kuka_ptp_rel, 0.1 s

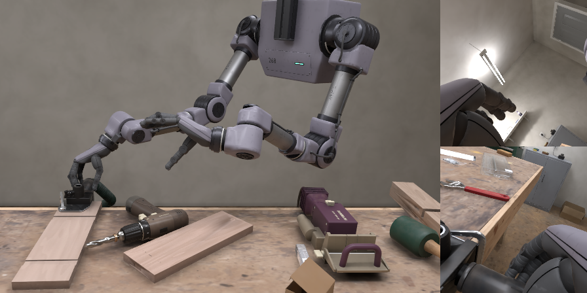R joints 34 -7 53 -15 -47 45, 697 -201 31, 17 29 -94, 86 -51 0, 32, tips 17 23 124, 22 69 125, 5 71 126, -13 71 122, -33 69 109. L joints 12 -2 107 65 -50 -72, 608 85 228, 72 -44 -53, -23 57 -79, 96, tips 15 12 123, 26 -105 124, 5 -106 125, -16 -106 122, -40 -102 103. Torso joints 590. Base. Camera 1071 912 511, -60 -75 -28, -79 61 6

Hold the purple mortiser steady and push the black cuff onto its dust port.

R: PTP_REL {A1 -0.08, A2 -0.38, A3 -0.07, A4 -1.18, A5 -0.04, A6 1.34}
R: GRIP(16.6)
